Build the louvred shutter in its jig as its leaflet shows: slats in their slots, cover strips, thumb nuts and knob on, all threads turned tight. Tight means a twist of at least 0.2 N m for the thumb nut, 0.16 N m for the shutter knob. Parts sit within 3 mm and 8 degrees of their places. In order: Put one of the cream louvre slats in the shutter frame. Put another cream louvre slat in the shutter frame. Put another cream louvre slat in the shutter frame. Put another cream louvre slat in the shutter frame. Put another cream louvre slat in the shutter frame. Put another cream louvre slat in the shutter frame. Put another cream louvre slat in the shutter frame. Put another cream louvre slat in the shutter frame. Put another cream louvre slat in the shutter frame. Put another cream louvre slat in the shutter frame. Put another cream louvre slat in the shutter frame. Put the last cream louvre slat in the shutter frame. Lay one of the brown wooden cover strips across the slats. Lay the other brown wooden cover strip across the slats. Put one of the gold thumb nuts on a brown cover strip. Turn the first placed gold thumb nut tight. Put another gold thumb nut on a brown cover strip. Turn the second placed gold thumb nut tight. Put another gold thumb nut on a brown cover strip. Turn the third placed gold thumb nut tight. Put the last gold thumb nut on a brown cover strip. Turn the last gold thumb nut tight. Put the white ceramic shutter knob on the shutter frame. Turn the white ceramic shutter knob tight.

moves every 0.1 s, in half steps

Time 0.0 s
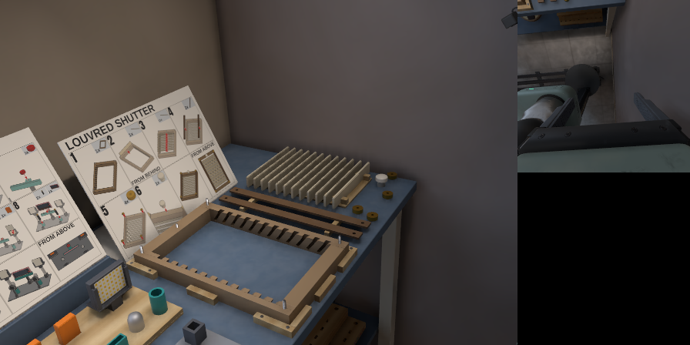C527 R639591489500600500555500583110e651515401

R500500500500500500460
R487506505500506500460
R465514515500516500460
R444522525500526500460
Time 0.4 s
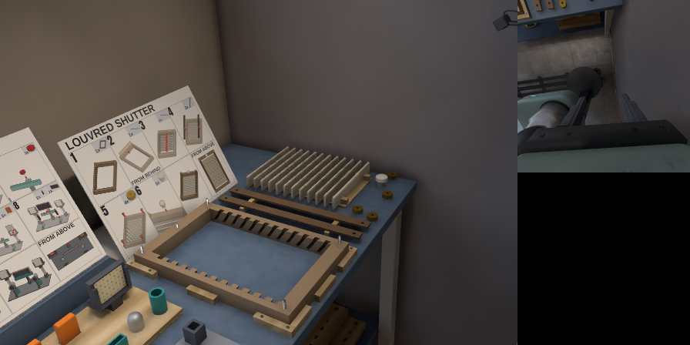C527 R634594491500600500562500578049e648515403

R434526530500532500460
R427528533500536500479
R426530534500536500500
R427530533502536501500
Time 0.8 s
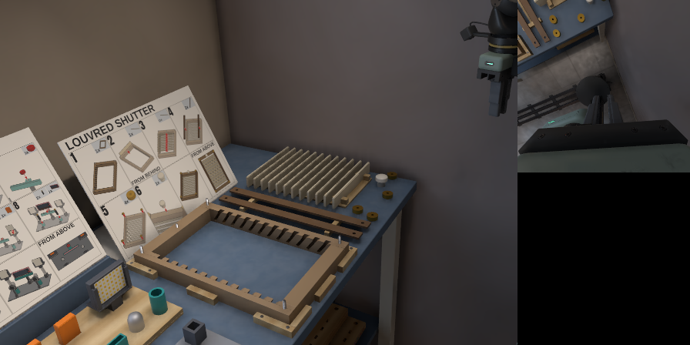C527 R618600498501600500581500559014e638513413

R427530533502536501500
R427528533500536500500
R426530534500534500500
R427530533502536501500
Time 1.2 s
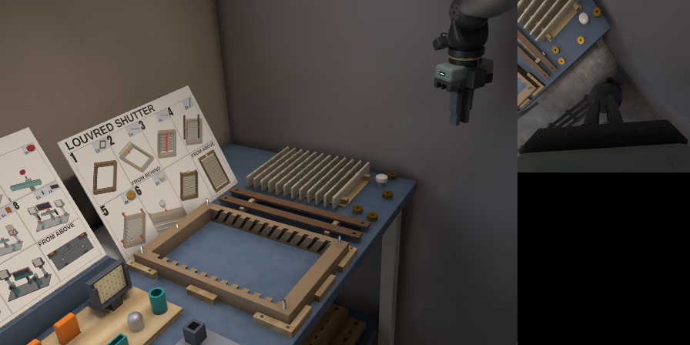C527 R602607506501600500594499534014e626514424

R427530533502536501500
R425528532502534501500
R425528532500536500500
R427530533499536502500
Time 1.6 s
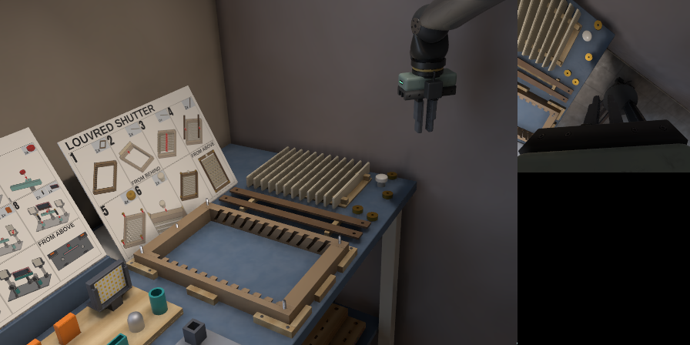C527 R585613513501600499600499507014e613518433

R426532534502536501500
R427530533502536501500
R427528533500534500500
R427530533500534500500
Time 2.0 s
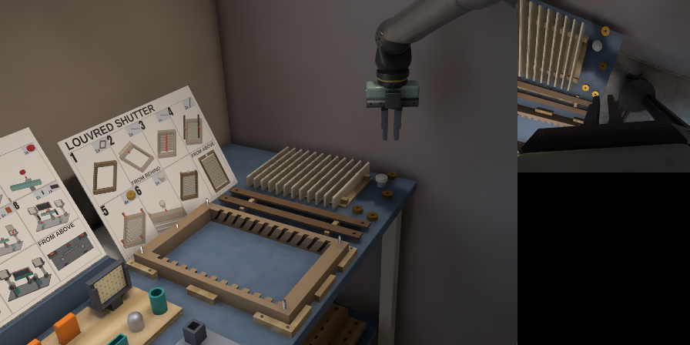C527 R569620521501600499598499480014e600525442

R427530533502536501500
R427528533502536501500
R427530533502536501500
R434528530502532501500
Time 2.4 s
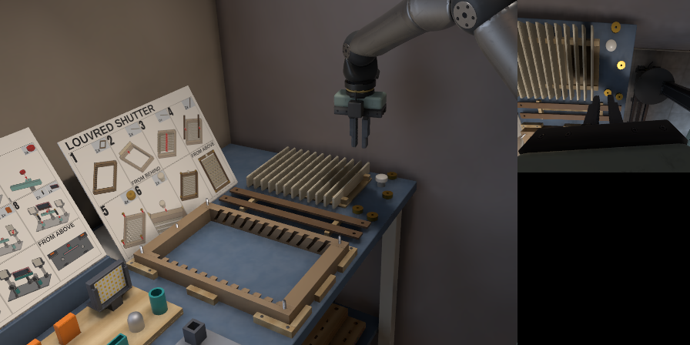C527 R553626528501600500589499454014e587534449

R443522527502526501500
R462514517499518502500
R484506506499508502500
hold
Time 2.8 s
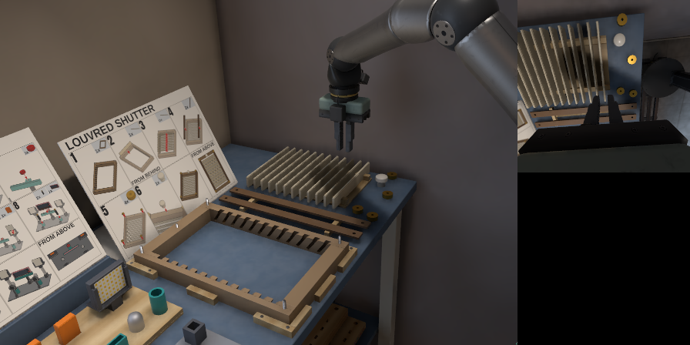C527 R546629531500600499583500444014e581540453

hold
R502504501
R502522504
R504544508
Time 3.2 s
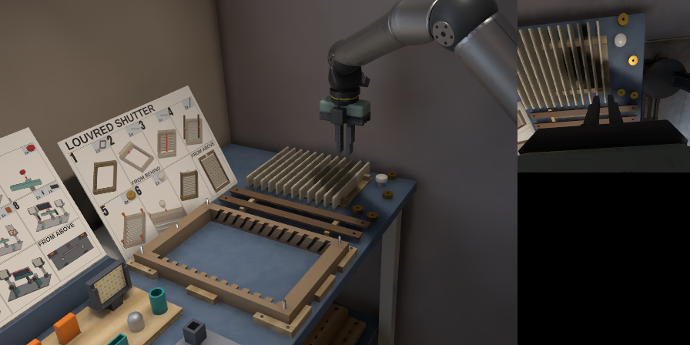C527 R546632531500600500583500444014e581541454

R507566512
R510580514e478532521
R510572514
R506552509
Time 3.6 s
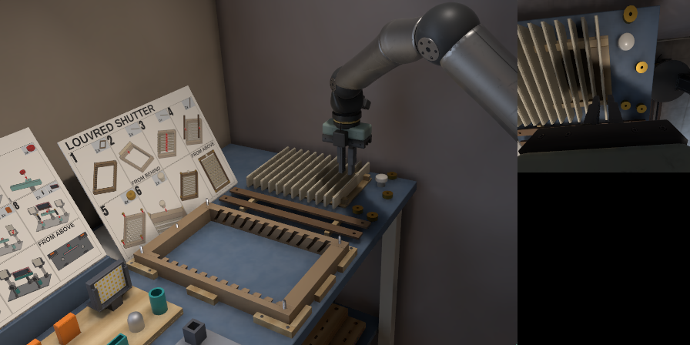C527 R548648534500600499583500444014e577547459

R504526505
R502510501
hold
hold
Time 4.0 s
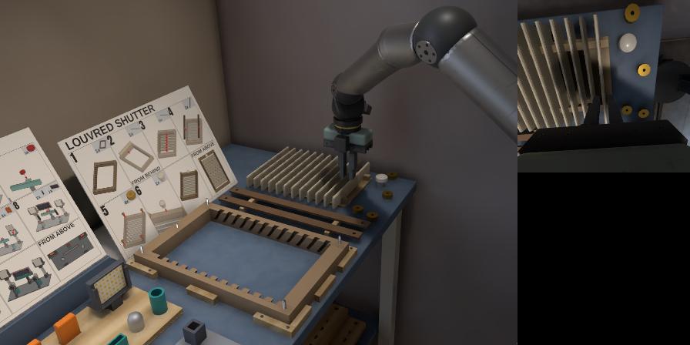C527 R549650535500600500583500444014e576549460

R497512501501498498500
R497526501
R500530500
R503524499
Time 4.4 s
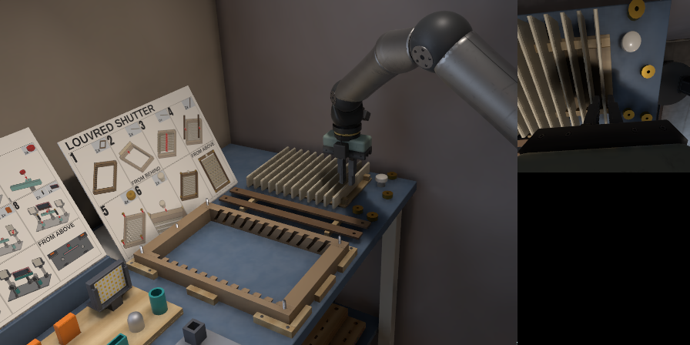C527 R549655535501600500583499445014e575551461

R500514500
hold
hold
R500500500500500500486
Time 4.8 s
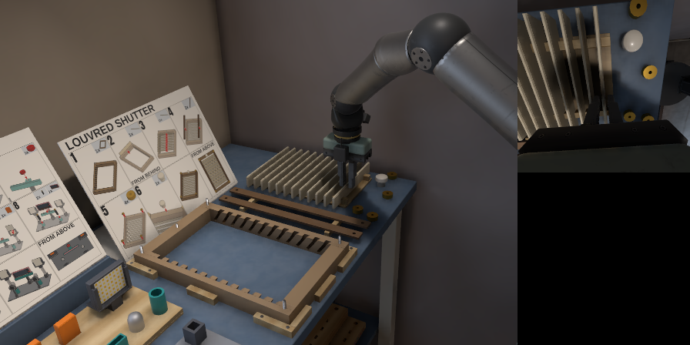C527 R548656535501600500583500445011e575552461

hold
hold
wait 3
R500476500502500501500
R498452499503500502500
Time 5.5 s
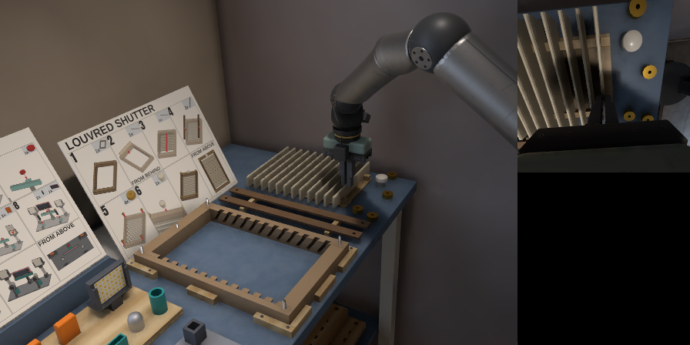C527 R548654535500600500583500445005e575550461

R495430487509500504500
R487426469517500507500
R478448439519500508500
R471478415518498510500
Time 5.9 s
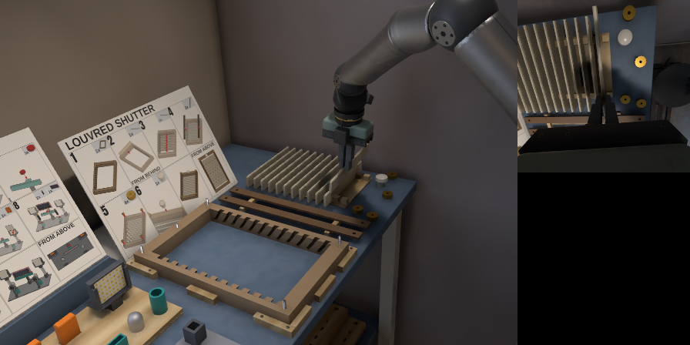C527 R545640527495599511583510445005e580538448

R468496405519498508500
R470500402517500507500
R467504403514500507500
R467504403516500508500
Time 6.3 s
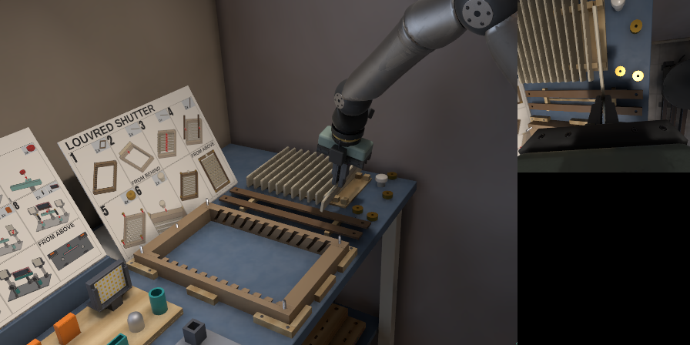C527 R538640506489596524583522448005e583529430

R465502402515500510500
R465502402511500512500
R465504402509500516500
R466504400506498519500
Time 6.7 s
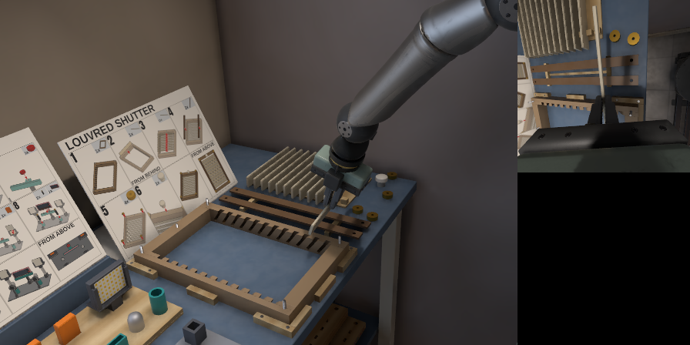C527 R530641484480592533580535451005e586525415

R465502399504498522500
R464502400503500521500
R462502399503500521500
R465506402505498521500
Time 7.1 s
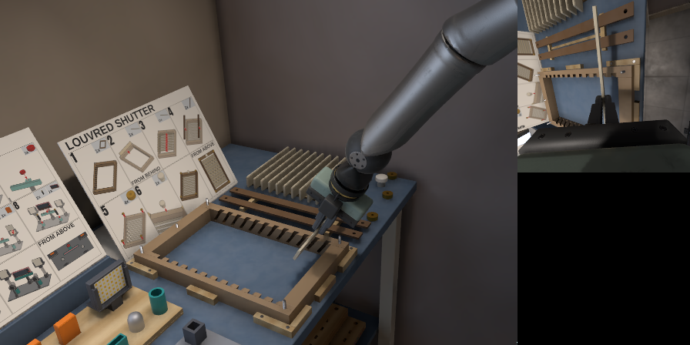C527 R522641462465586536573549453005e590524402

R469512414503498517500
R470516427501500513500
R476522443
R483522457
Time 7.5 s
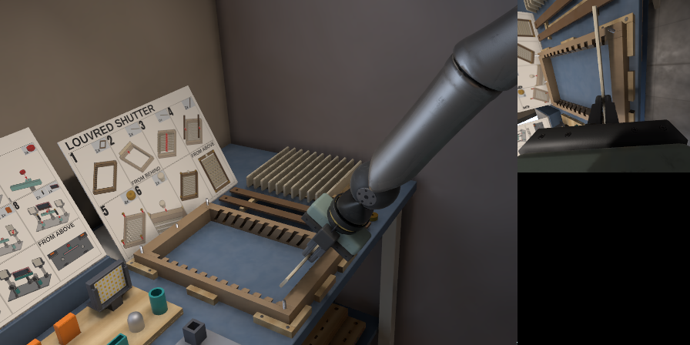C527 R516645445457582537568557454005e588527390

R490514476
R495506489
R498502499502500501500
hold
